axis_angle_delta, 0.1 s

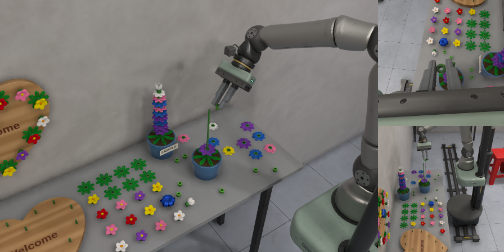R 426 277 306, -13 69 -71, 98 19 0, 15. Camera -311 879 1050, 62 -42 -66, -55 -83 1

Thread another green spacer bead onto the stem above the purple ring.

position: 1.7 1.5 0.2; rotation: 0.68 0.09 -0.73 0.6; gripper: 1.0
